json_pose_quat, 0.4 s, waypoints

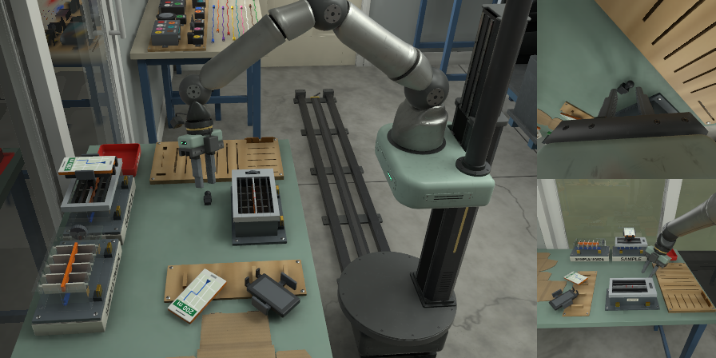R 638 193 896, -6 37 -93, -66 -71 -24, 33. Base. Camera 571 1276 1674, -7 -81 -58, -100 8 1
{"arm": {"position": [0.638, 0.193, 0.896], "rotation": [0.166, -0.921, 0.341, 0.094], "gripper": 0.033}, "base": [0.000, 0.000, 0.000]}

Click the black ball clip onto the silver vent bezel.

{"arm": {"position": [0.636, 0.177, 0.897], "rotation": [0.264, -0.777, 0.531, 0.211]}}
